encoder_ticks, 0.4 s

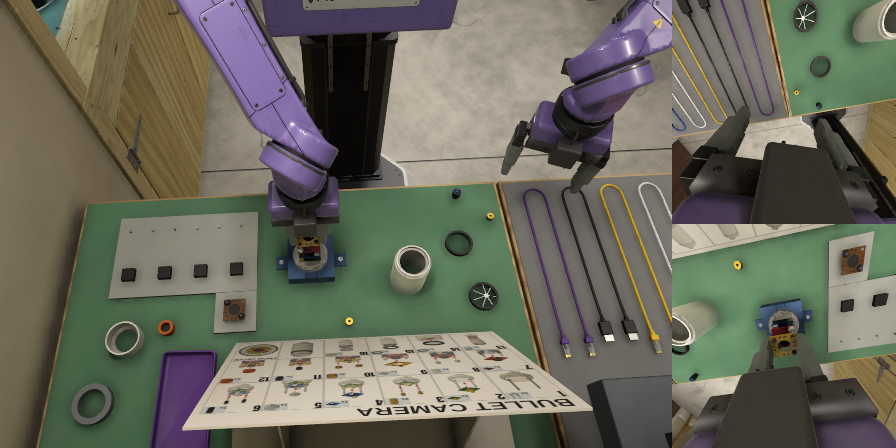R joints 139 4 25 102 -15 -52 52, 491 -110 113, 1 0 -100, 0 -100 0, 35. L joints 145 52 35 119 -42 -84 48, 440 252 174, 0 0 -100, -39 -92 0, 94. Torso joints 766. Base. Camera 833 -86 796, -46 3 -89, 6 100 0
3626,2096,2336,3204,1876,1461,2637,35,3693,2643,2444,3397,1570,1097,2595,94,766,0,0,2048

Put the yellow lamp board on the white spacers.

3611,2094,2333,3200,1870,1475,2632,33,3693,2643,2443,3397,1570,1097,2595,94,766,0,0,2048
